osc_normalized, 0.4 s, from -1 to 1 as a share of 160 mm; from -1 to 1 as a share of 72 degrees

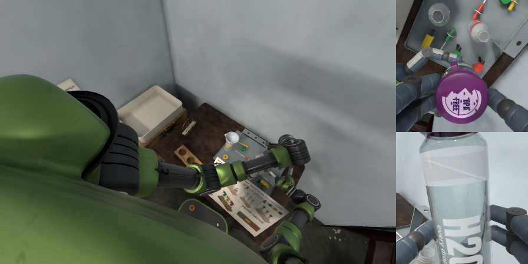R 570 -218 243, 85 52 3, 47 -79 39, 49, tips 0 -32 144, 12 33 147, -12 33 146. L 554 -180 343, 15 -14 -98, 95 28 11, 43, tips 0 31 145, 12 -29 146, -12 -29 146. Base. Camera 93 32 1043, 45 26 -86, 50 -87 0

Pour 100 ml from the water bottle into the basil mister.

[-0.006, -0.004, -0.042, -0.169, -0.099, -0.001, 0.46, 0.000, 0.000, 0.000, 0.000, 0.000, 0.000, 0.000, 0.000, 0.000, -0.073, 0.116, -0.133, -0.171, -0.096, 0.000, 0.55, 0.000, 0.000, 0.000, 0.000, 0.000, 0.000, 0.000, 0.000, 0.000, 0.000, 0.000, 0.000]
